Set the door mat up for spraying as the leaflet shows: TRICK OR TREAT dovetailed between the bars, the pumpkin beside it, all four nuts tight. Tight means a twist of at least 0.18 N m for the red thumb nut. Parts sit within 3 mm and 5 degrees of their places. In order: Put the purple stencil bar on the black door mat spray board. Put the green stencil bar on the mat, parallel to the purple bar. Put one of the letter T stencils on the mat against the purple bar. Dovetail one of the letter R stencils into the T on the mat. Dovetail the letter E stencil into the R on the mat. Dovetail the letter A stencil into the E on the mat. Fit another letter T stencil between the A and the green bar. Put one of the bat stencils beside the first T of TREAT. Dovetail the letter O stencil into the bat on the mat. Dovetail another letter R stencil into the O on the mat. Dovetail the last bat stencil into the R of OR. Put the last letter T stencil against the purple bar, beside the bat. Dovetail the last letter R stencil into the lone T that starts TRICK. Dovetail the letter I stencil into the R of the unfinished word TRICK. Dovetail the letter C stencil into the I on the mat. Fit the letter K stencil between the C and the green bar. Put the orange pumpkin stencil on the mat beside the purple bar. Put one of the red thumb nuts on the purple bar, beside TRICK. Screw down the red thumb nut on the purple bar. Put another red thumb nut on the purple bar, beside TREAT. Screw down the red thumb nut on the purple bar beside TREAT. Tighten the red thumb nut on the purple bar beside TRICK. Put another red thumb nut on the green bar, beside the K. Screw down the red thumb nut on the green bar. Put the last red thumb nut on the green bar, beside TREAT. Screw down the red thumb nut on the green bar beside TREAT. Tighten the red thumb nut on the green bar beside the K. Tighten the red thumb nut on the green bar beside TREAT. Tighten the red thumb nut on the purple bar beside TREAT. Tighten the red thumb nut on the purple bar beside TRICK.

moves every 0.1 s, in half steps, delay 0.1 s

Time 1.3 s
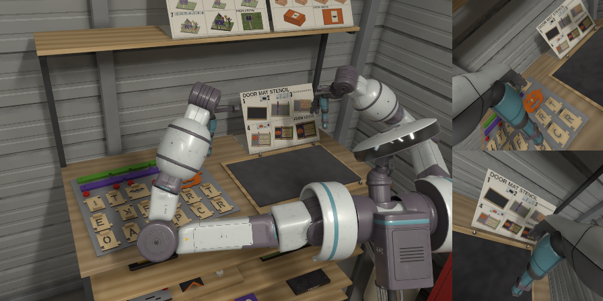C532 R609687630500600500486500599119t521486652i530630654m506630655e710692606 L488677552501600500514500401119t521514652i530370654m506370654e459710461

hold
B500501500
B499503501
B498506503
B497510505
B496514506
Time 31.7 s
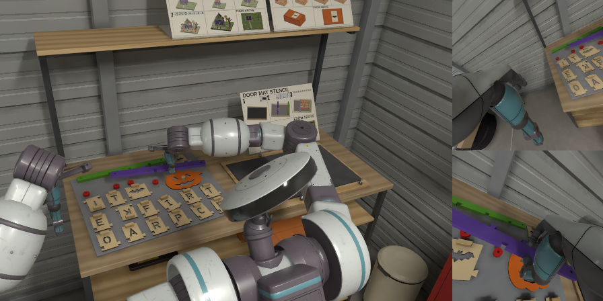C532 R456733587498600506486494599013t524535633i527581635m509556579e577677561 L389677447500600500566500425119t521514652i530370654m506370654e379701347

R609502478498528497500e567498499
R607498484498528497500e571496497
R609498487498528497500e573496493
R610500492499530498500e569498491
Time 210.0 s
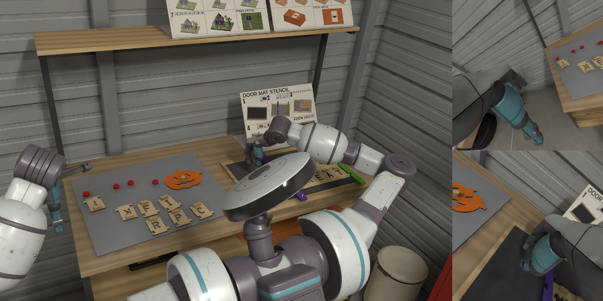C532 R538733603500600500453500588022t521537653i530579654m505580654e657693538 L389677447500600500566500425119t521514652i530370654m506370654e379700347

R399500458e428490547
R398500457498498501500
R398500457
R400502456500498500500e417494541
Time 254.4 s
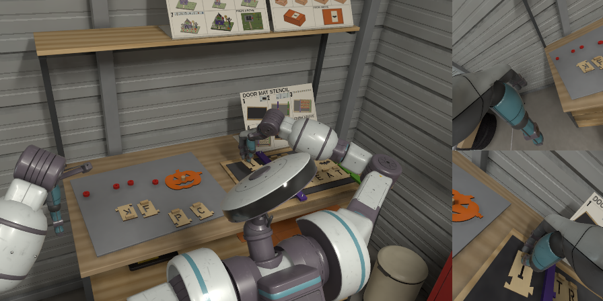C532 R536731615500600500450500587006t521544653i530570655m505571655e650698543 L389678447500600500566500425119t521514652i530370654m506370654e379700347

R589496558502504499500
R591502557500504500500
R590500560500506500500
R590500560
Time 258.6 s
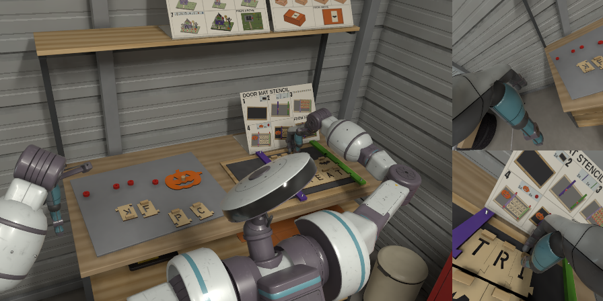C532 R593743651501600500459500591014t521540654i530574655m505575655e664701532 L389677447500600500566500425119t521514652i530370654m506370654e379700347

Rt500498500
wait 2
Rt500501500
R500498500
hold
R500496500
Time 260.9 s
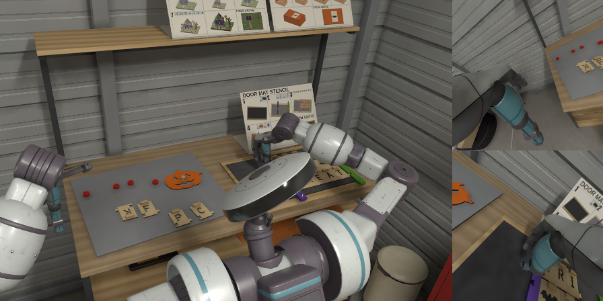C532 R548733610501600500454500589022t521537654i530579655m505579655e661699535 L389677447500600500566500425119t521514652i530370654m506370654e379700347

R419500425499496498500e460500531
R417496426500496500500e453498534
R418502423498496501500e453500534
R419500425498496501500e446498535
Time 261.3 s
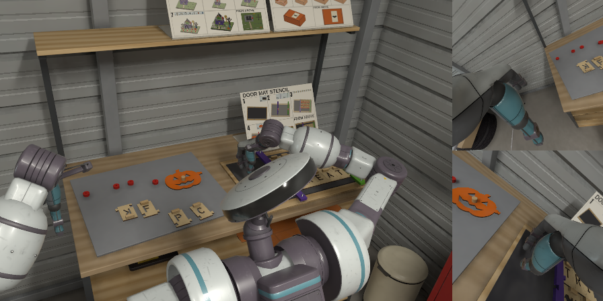C532 R530733593501600500451500587022t521537654i530579655m505579655e652699541 L389677447500600500566500425119t521514652i530370654m506370654e379700347

R419500425500496500500
R419500425500496500500
R419502425499496498500e428498539
R419500425497496499500e422494538
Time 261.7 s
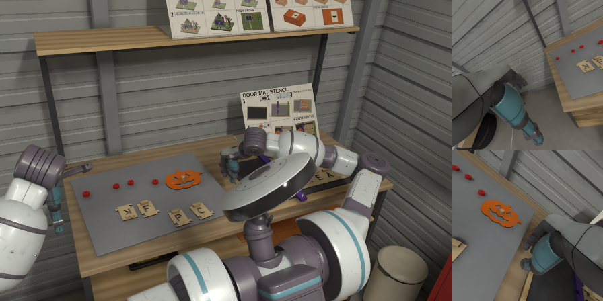C532 R512733577500600501449500586022t521537654i530579655m505579655e639700549 L389677447500600500566500425119t521514652i530370654m506370654e379700347

R419500425500496500500e414496536
R417500426500496500500e406498534
R420502427500496500500e408498530
R426510433500496500500e410502525
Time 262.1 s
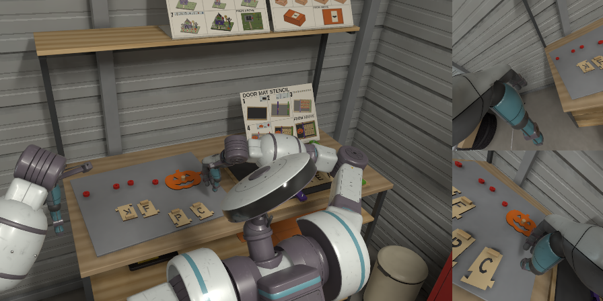C532 R494733561501600500446500584022t521537654i530579655m505579655e621699557 L389677447500600500566500425119t521514652i530370654m506370654e379700347

R441518445e427508519
R467528469498498501500e460512508
R488528488
R501516497
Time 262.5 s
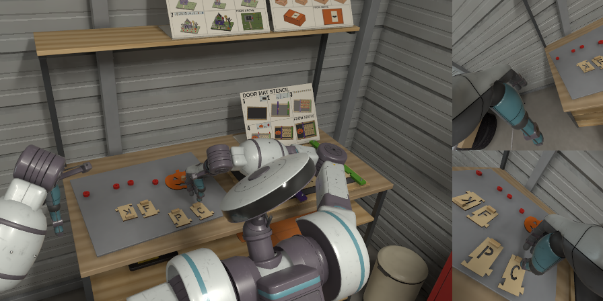C532 R481737549501600500445500583022t521537654i530579655m505579655e605700561 L389677447500600500566500425119t521514652i530370654m506370654e379700347

R503504501
hold
hold
R498514501
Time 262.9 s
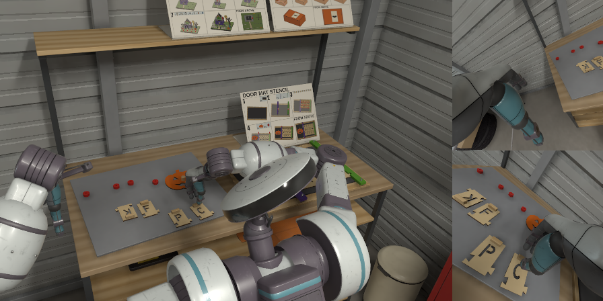C532 R482739549500600500445500583022t521537654i530579655m505579655e606701561 L389677447500600500566500425119t521514652i530370654m506370654e379700347

R498528501
R500534500
R500530500
R500520500
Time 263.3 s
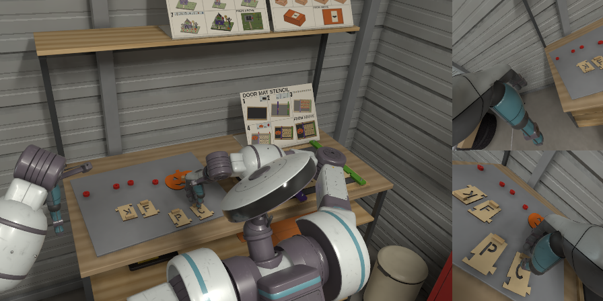C532 R481744549500600500445501583022t521537654i530579655m505579655e606704561 L389677447500600500566500425119t521514652i530370654m506370654e379700347

hold
hold
Rt501503500i500497500m500497500
Rt501506500i500493500m500494500
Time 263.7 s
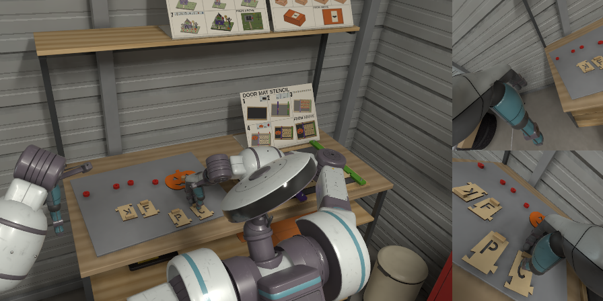C532 R481746549500600499444501583022t521537653i530579655m505579655e606705561 L389677447500600500566500425119t521514652i530370654m506370654e379700347

hold
Rt500507499i500493499m500494499
Rt500506499i500498499m500498499
Rt500506499
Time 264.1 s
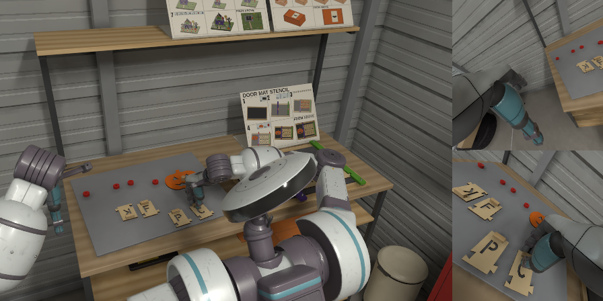C532 R481746549500600499445501583011t521542653i530573655m505573655e606705561 L389677447500600500566500425119t521514652i530370654m506370654e379700347

Rt500505500
Rt500505500
Rt501505498i499496499m501497499
Rt502514495i499489497m501494498
Rt503523491i499484494m501491496
Rt503525490i500483493m500491496
R500502500m500491496
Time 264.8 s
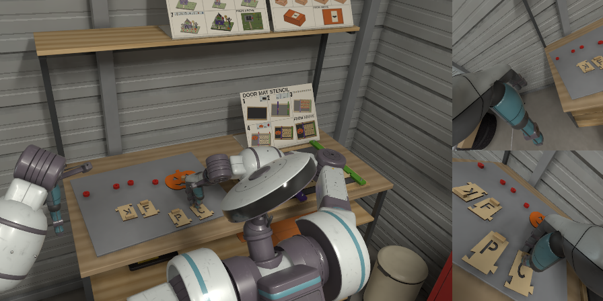C532 R481746549500600499444501583006t521545653i529572654m506572654e606705561 L389677447500600500566500425119t521514652i530370654m506370654e379700347

R500488500
R501468502e498478501
R509444506e504464500
R518430515e517460497
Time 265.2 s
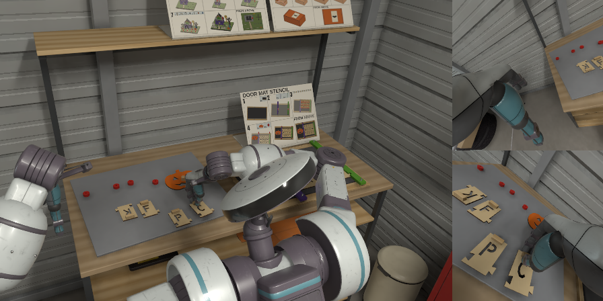C532 R482741549500600500445501583006t521545653i531571654m506572654e606703561 L389677447500600500566500425119t521514652i530370654m506370654e379700347

R540442534500502500500e546472491
R562466556500504500500e576486482
R577486568500504500500e588500475
R583496574e591502468
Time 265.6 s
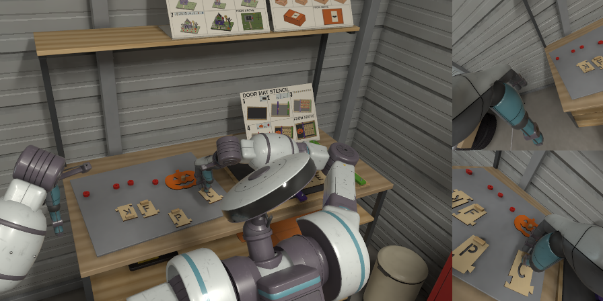C532 R492731558500600500446500584006t521545653i531571654m506572654e615697559 L389677447500600500566500425119t521514652i530370654m506370654e379700347

R584502573500502500500e595502463
R583500571500504500500
R582500572500504500500
R583500574500504500500
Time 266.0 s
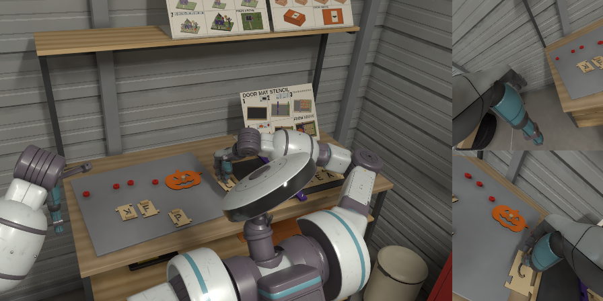C532 R510731574500600500448500585006t521545653i531571654m506572654e635698551 L389677447500600500566500425119t521514652i530370654m506370654e379700347

R583500574e569498460
R583500574502504499500e565496460
R583498574502504499500e559498462
R584500573500504500500e553502463
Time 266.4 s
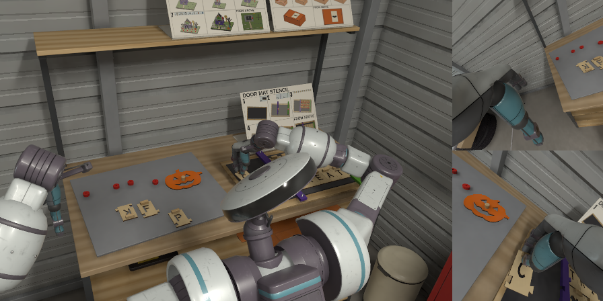C532 R528730590500600500450500586006t521545653i531571654m506572654e650698543 L389677447500600500566500425119t521514652i530370654m506370654e379700347

R584500573500504500500e545502466
R583500574e541502468
R582500572500504500500e534500472
R582502572e528500476
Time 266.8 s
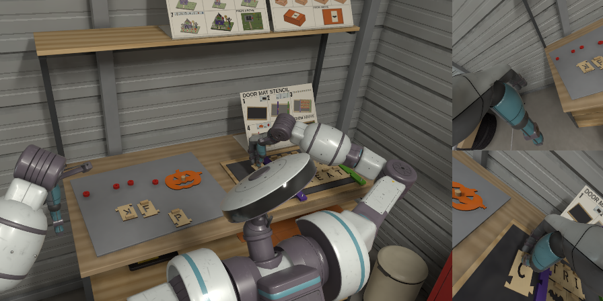C532 R547731606500600500452500588006t521545653i531571654m506572654e660699535 L389677447500600500566500425119t521514652i530370654m506370654e379700347

R583498574502504499500e522496479
R583500574e521498480
R584502573502504499500e517500482
R583500574e513500487
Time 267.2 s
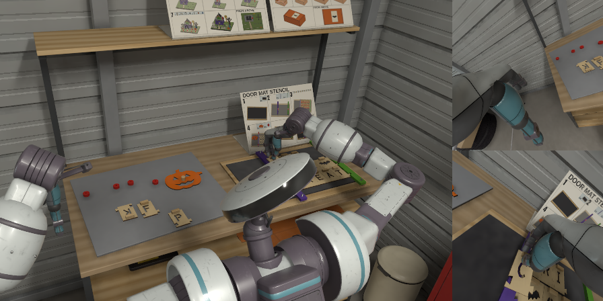C532 R565731622501600500454501589006t521545653i531571654m506572654e665698531 L389677447500600500566500425119t521514652i530370654m506370654e379700347

R582500572500504500500e507500493
R582500572e502502499
R583498574503504501500e500502500
R583502574502504499500e494500506
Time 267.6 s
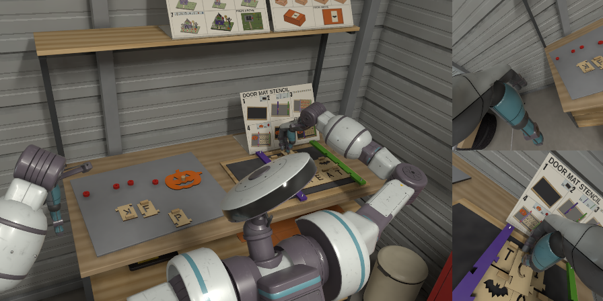C532 R583730637500600499456501590006t521545653i531571654m506572654e667698529 L389677447500600500566500425119t521514652i530370654m506370654e379700347

R583500574502504499500
R579504571502504499500
R567522560
R550540544502502499500
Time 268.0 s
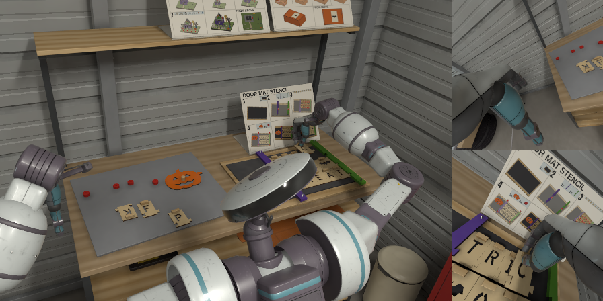C532 R601731653500600500458501591006t521545653i531571654m506572654e664699531 L389677447500600500566500425119t521514652i530370654m506370654e379700347

R529544524
R511538510
R501522502
hold
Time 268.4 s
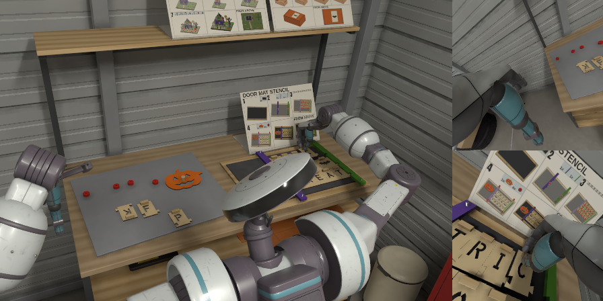C532 R606740658501600500459500591006t521545653i531571654m506572654e663701532 L389677447500600500566500425119t521514652i530370654m506370654e379700347

hold
hold
R500502500
R501506497498502501500
R500508496
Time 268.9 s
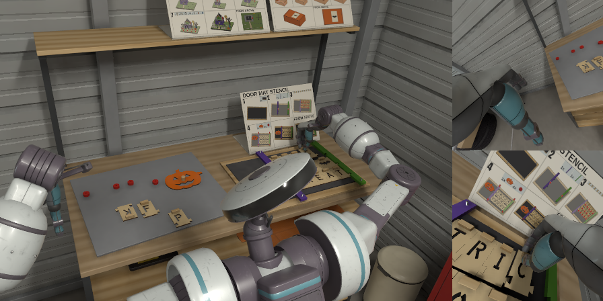C532 R606740658501600500459500591006t521545653i531571654m506572654e664702532 L389677447500600500566500425119t521514652i530370654m506370654e379700347

R501510497499502498500
R502510499
R500510500500500500500
R499506498
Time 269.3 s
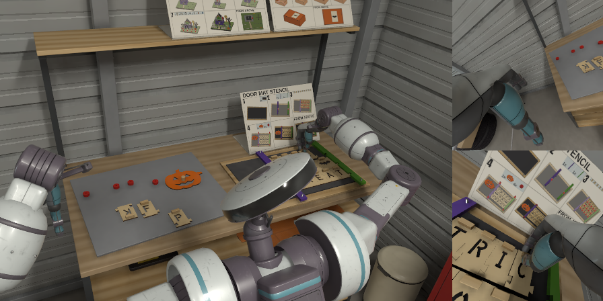C532 R606742657501600499460501592006t521545653i531571654m506572654e664702532 L389677447500600500566500425119t521514652i530370654m506370654e379700347

R499504498
R500504500
hold
R500500500
hold
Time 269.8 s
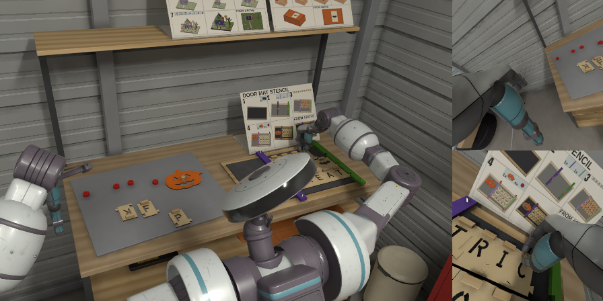C532 R606743657501600499460501592006t521545653i531571654m506572654e664702532 L389677447500600500566500425119t521514652i530370654m506370654e379700347

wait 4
Rt502517494i499489496m501493497
Rt500505499i500497499m500498499
Rt500499500i500501500m500501500
hold
Ri500501500m500501500
Rt500499500m500501500
Rt500497500i500503500m500503500
Rt500495500i500504500m500504500
Rm500503500
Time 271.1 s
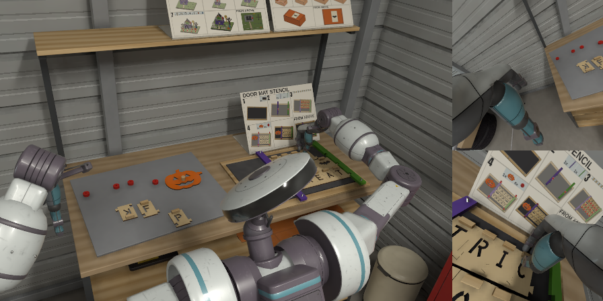C532 R606743657501600500460501592013t521542653i531575654m506576654e664702532 L389677447500600500566500425119t521514652i530370654m506370654e379700347

Ri500501500
Rt500498500
R500498500
hold
R500496500
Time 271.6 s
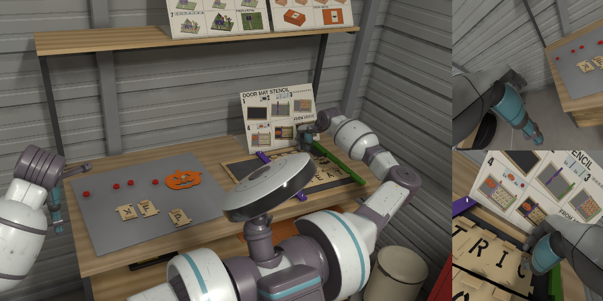C532 R606743657501600500460501592019t521538653i531577654m506578654e664702532 L389677447500600500566500425119t521514652i530370654m506370654e379700347

R500492500t500499500i500502500m500502500
R497478499
R492466495t500499500i499502500
R471458480
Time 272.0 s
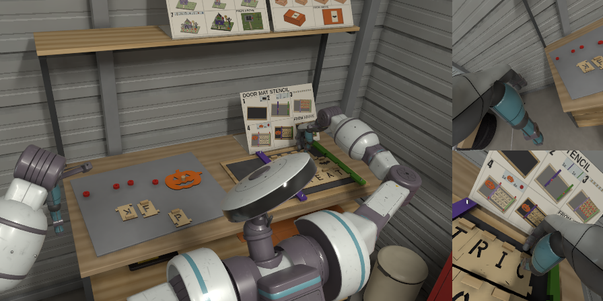C532 R606741657501600500460501592021t521537653i531578654m506579654e664702532 L389677447500600500566500425119t521514652i530370654m506370654e379700347

R448460464
R427476449
R414492440
R409500436498498501500e502496499
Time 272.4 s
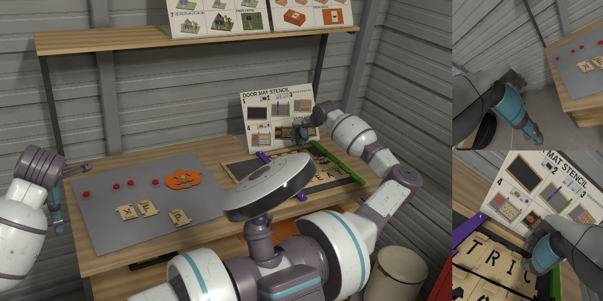C532 R596733650501600500460500592022t521537653i530579654m506580655e664701531 L389677447500600500566500425119t521514652i530370654m506370654e379700347

R409502436e500494500
R409500436
R409500436500498500500
R409500436
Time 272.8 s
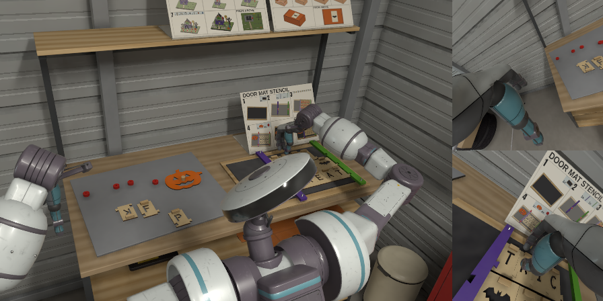C532 R576733636501600500459500591022t521537653i530579654m506580655e664700532 L389677447500600500566500425119t521514652i530370654m506370654e379700347

R408500437e480500517
R408500437e471498525
R410500438498498501500e467500527
R409502436e464502529
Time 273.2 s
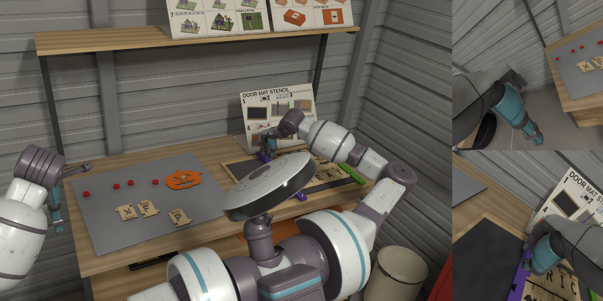C532 R556733622501600500459500591022t521537653i530579654m506580655e660700535 L389677447500600500566500425119t521514652i530370654m506370654e379700347

R409498439e459498529
R408500437
R409500436500498500500
R409504436
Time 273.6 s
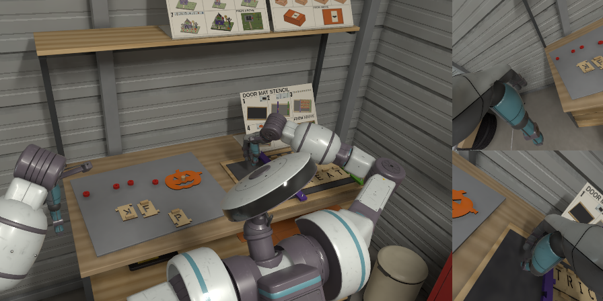C532 R536733609500600500458500591022t521537653i530579654m506580655e651701542 L389677447500600500566500425119t521514652i530370654m506370654e379700347

R409500439e439498538
R408500437e434494538
R409498436500498500500e429498537
R409500436e423500535
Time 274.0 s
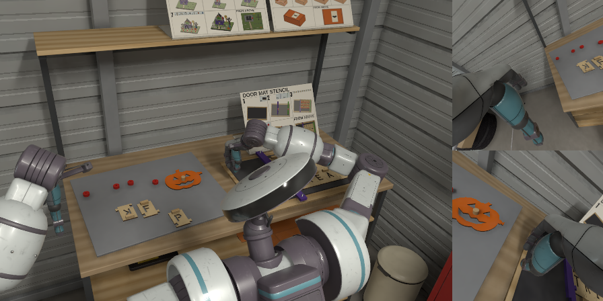C532 R516733595501600500458500591022t521537653i530579654m506580655e638701550 L389677447500600500566500425119t521514652i530370654m506370654e379700347

R410500438e418500534
R409500436e414498532
R409500436500498500500e407498529
R408500437e403498526
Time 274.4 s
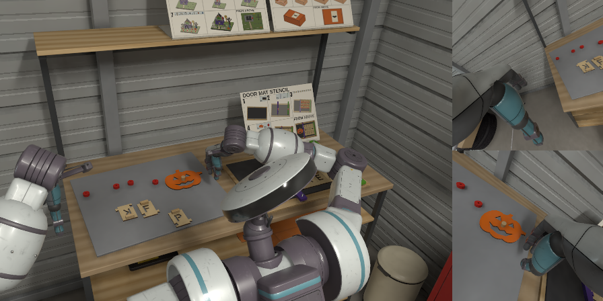C532 R496733581500600500457500590022t521537653i530579654m506580655e621701557 L389677447500600500566500425119t521514652i530370654m506370654e379700347

R408500437498498501500e406496522
R409500436e403496517
R409500436e398496513
R409500436500498500500e395496508
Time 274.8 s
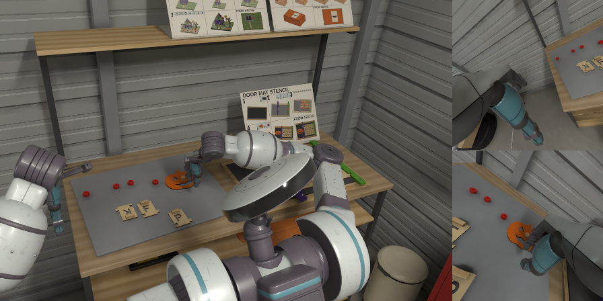C532 R476733567500600500456501590022t521537653i530579654m506580655e600700562 L389677447500600500566500425119t521514652i530370654m506370654e379700347

R409500436e394496504
R409500436e394496499
R408500437e394494495
R408500437e395494489
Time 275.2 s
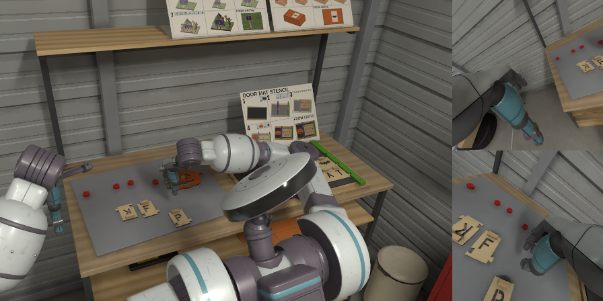C532 R456733553501600499455501589022t521537653i530579654m506580655e576699563 L389677447500600500566500425119t521514652i530370654m506370654e379700347

R409500436501498502500e395494482
R409498436e394494476
R412500437e396496472
R415506442500498500500e404498470
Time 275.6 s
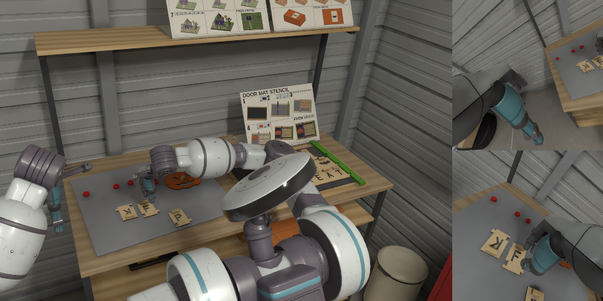C532 R436733540500600500455501589022t521537653i530579654m506580655e553698559 L389677447500600500566500425119t521514652i530370654m506370654e379700347

R427514449e422502473
R455524469
R483528487
R497518499t500499500
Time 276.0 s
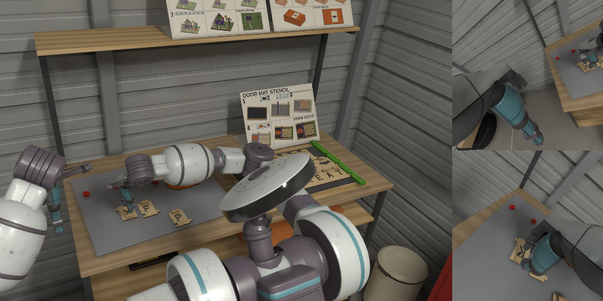C532 R420737529501600500454501589022t521537653i530579654m506580655e536699553 L389677447500600500566500425119t521514652i530370654m506370654e379700347

hold
hold
hold
R502508499501500502500
